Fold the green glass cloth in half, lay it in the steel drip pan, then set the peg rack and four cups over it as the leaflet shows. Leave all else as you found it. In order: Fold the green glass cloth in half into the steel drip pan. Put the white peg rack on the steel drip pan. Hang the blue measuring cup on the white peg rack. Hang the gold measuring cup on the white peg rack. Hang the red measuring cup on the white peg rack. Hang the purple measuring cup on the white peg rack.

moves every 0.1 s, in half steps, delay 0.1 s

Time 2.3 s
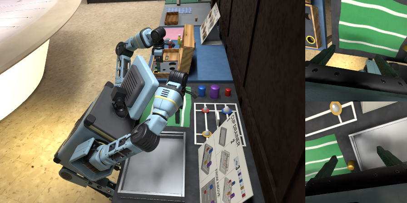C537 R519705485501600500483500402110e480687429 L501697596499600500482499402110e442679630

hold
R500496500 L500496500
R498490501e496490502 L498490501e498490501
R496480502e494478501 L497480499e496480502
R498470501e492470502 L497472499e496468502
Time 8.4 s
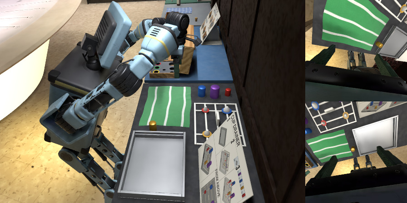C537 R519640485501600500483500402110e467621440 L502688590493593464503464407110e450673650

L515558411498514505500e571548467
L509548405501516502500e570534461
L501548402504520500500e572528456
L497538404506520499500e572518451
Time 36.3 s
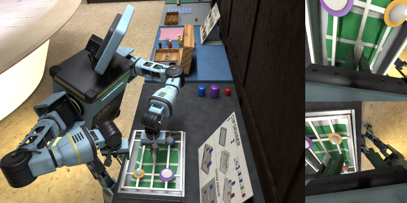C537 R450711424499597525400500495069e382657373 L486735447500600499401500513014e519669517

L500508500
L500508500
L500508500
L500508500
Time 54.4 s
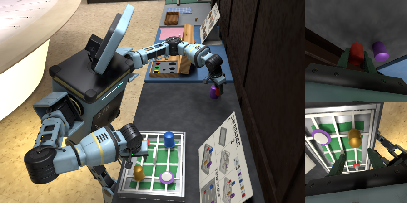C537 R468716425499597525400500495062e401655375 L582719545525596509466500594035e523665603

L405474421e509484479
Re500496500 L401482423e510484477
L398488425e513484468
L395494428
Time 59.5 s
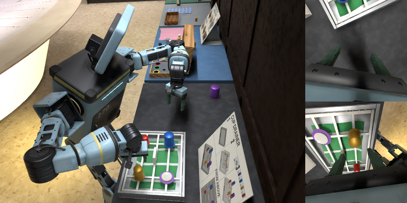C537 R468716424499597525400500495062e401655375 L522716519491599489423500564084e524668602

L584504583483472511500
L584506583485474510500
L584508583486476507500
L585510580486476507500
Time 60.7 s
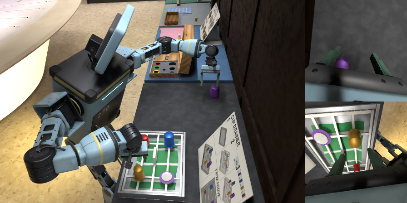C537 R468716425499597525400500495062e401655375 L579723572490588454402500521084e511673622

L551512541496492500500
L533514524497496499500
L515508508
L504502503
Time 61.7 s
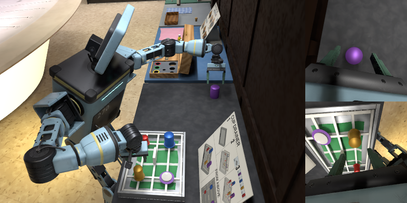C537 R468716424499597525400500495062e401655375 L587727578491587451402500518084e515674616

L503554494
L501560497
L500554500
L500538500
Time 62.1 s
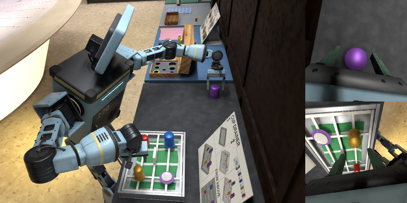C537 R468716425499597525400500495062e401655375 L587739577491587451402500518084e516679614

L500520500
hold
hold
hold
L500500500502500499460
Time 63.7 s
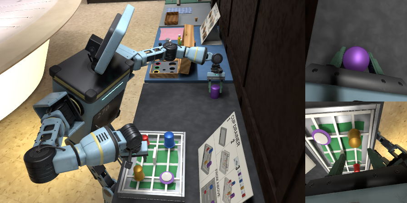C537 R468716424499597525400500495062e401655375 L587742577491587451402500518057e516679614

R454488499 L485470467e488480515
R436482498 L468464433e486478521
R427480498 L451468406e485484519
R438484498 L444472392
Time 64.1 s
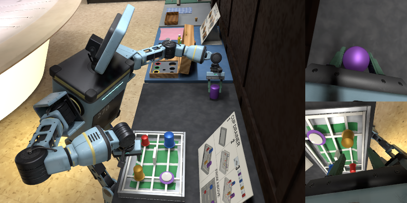C537 R458714424499597525400500495062e388655374 L582737566491587452402500518057e514676618

R459488499 L444470389
R478496500 L445476391
L445472391
L444474389e521492475
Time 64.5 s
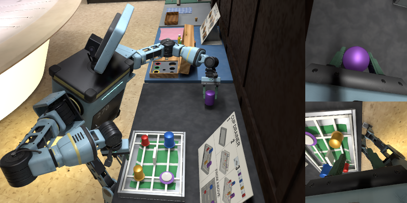C537 R450711424499597525400500495062e382656374 L569730542491587451402500517057e515675617

L444474389e526490468
L443474390e529494460
L443474390e531494452
L443478390e534492444
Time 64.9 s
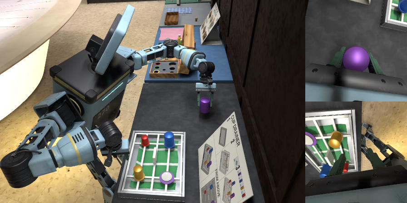C537 R450711424499597525400500495062e382656374 L557725518491587451402500518057e521673608

L442482388e535494437
L442480388e535492428
L440482389e533492417
L441486391e530492415
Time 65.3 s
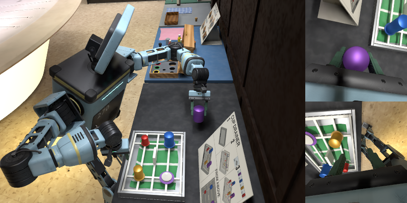C537 R450711424499597525400500495062e382656374 L544721493491587451402500518057e529672592

L441486391e525490406
L440490389e520490399
L440492389e513490396
L436496391e506494391
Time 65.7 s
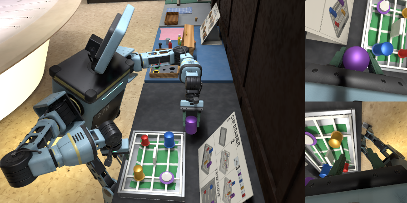C537 R450711424499597525400500495062e382656374 L530718469491587451402500518057e533669570

L436496391e498494388
L438498390e489494388
L438502390e480496384
L436502391e471498384
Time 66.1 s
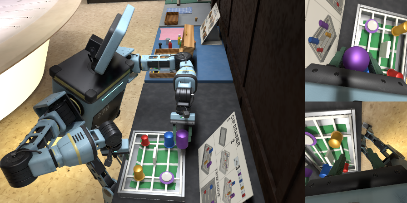C537 R450711424499597525400500495062e382656374 L516718444491587452402500518057e531668545

L437504393e463502391
L444506401e457502401
L451508415e456504412
L464510440e466506439
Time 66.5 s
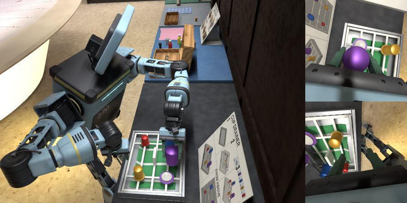C537 R450711424499597525400500495062e382656374 L503719422491587452402500518057e522669522

L478512462
L493504481
L498502496
hold
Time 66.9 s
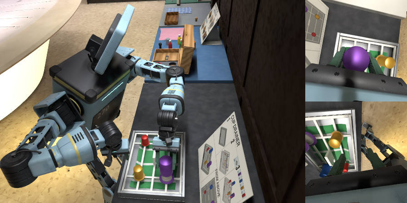C537 R450711424499597525400500495062e382656373 L498721414491587451402500518057e518670517

hold
hold
hold
L501520502
L502540504
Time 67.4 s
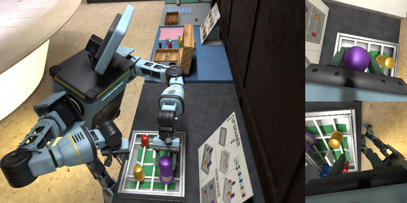C537 R450711424499597525400500495062e382656373 L498721414491587451402500518057e519671517

L501544502
L500536500
L500530500
L500520500
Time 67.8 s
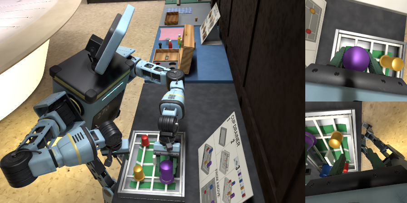C537 R450711424499597525400500495062e382657373 L498730415491587451402500518057e518676517

hold
L500502500
hold
hold
L500502500501500502526
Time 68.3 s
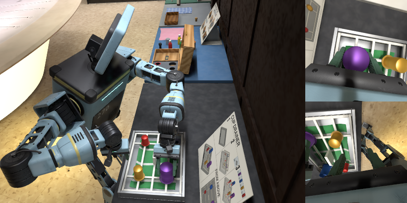C537 R450711424499597525400500495062e382656373 L498732415491587451402500518057e518676517

L500498500
L500476500
L499448503e504464503
L499422521508500498500
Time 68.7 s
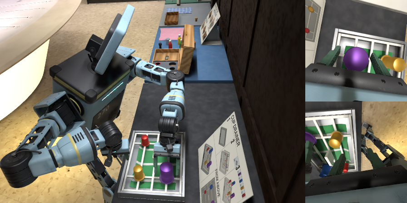C537 R450711424499597525400500495062e382656373 L498727415491587451402500518083e519673518

L500406538519500497500
L497410551527500495500
L497424558529500496500
L498444548525500496500e493448504
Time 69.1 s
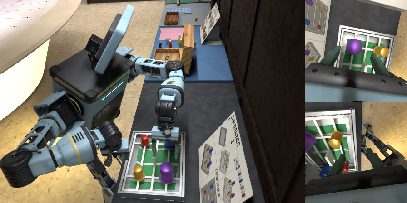C537 R450711424499597525400500495062e382656373 L498708425494594467402500518083e519659519

L500462534517500498500
L498480517511500499500
L500494504504500500500
hold
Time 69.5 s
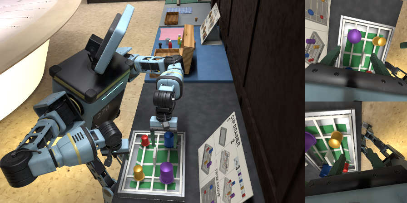C537 R450711424499597525400500495062e382656374 L498703430495597475402500518083e518654519

L500500500
hold
hold
hold
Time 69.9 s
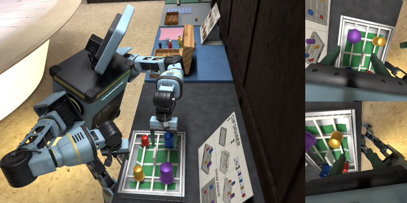C537 R450711424499597525400500495062e382656374 L498703430495597475402500518083e518654519

hold
hold
hold
hold
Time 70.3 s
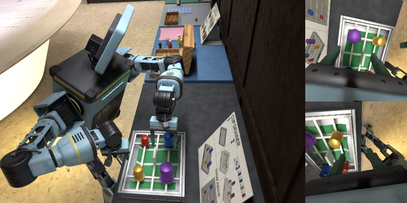C537 R450711424499597525400500495062e382656374 L498703430495597475402500518083e518654519

done
